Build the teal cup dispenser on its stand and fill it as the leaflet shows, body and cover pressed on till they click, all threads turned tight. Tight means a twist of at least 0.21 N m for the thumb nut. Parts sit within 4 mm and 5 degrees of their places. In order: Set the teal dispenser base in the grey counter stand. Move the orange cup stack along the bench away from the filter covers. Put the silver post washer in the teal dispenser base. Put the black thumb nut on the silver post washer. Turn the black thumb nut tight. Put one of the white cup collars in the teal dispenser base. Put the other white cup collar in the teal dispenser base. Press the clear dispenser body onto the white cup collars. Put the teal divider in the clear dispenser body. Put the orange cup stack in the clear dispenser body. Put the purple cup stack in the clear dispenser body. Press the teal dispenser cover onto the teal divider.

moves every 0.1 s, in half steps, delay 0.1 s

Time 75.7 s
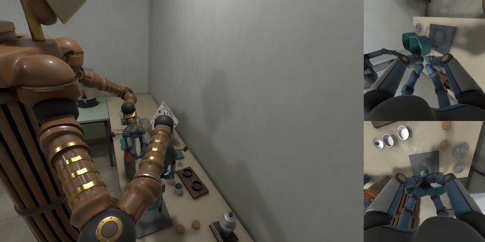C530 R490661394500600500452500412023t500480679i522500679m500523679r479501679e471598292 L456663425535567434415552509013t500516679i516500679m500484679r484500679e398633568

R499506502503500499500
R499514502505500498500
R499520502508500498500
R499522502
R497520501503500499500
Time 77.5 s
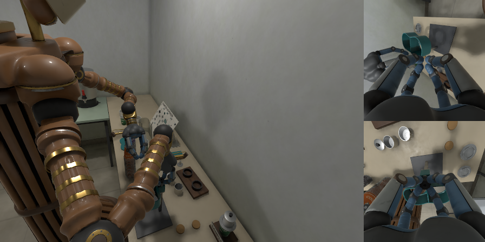C530 R491670394500600505452505412023t500480679i522500679m500523679r479501679e465605290 L456663425535567434415552509013t500516679i516500679m500484679r484500679e398633568

R497506501
R497506501
R497504501
R497502501
R497502501
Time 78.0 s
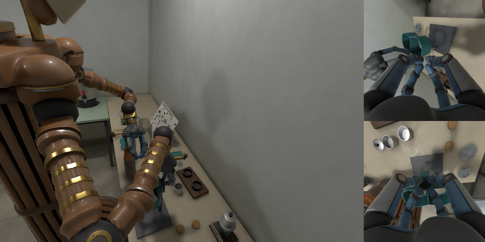C530 R491672394500600505452505412024t500480679i522501679m500523679r478501679e465606290 L456663425535567434415552509013t500516679i516500679m500484679r484500679e398633568

hold
Rt499507496m500488494r507499497
Rt499508496i491500496m500487493
Rt499507496i493500497m500489494r506500497
R497500501500504500500t499509495i490500495m500486493r508500496
R497500501500514500500t499508496i491500496m500487494
R497500501500526500500t499508496r507500497
R497500501500534500500t499509495i490501495m499486492r508499496
